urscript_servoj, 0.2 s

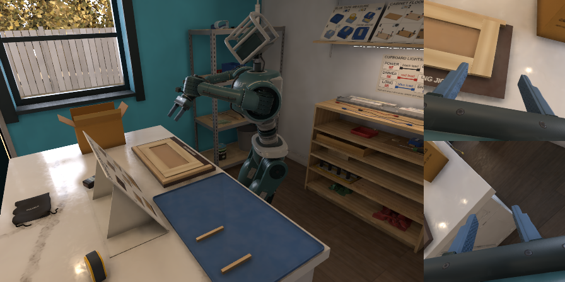R joints 85 98 -92 115 -95 36 25, 468 -431 130, 71 19 -67, 0 -96 -27, 54. L joints 104 -10 -102 86 -113 102 123, 479 -64 161, 61 36 -71, 50 -87 0, 80. Torso joints 444. Base. Camera 297 1361 626, -2 -92 -40, -100 3 -3
servoj([1.4812, 1.7042, -1.6063, 1.9994, -1.6600, 0.6210, 0.4375]) # right
rq_move(129) # right
servoj([1.8077, -0.1743, -1.7861, 1.4953, -1.9687, 1.7831, 2.1420]) # left
rq_move(70) # left
set_torso([0.444])
set_base([0.000, 0.000, 0.0000])

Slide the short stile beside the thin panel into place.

halt
